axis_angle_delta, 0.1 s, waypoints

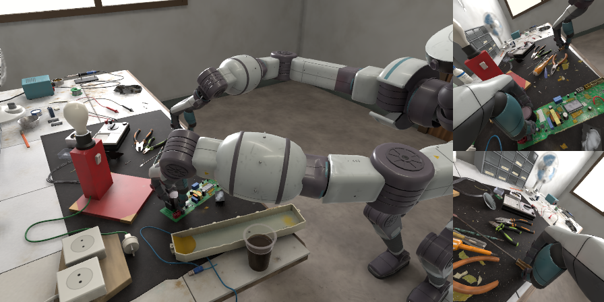R 787 -630 21, 3 -3 -100, 54 -84 5, 10, tips 21 40 153, 29 71 154, 6 69 154. L 964 -282 31, -14 -4 -99, -35 94 1, 25, tips 20 -33 153, 30 -79 154, 6 -79 154. Camera 1165 380 603, -41 -74 -53, -86 50 -2

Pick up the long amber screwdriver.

right position: 0.0 0.0 -0.3; rotation: -0.82 0.49 -0.30 0.3; gripper: 0.0; thumb: 0.4 3.2 -1.2; index: 0.0 -1.8 -0.8; middle: 0.0 -0.9 -0.5
left position: 0.1 0.0 -0.1; rotation: 0.09 0.23 -0.97 0.5; gripper: 1.1; thumb: 0.3 -2.2 -0.6; index: -0.1 1.3 -0.4; middle: 0.0 0.8 -0.3
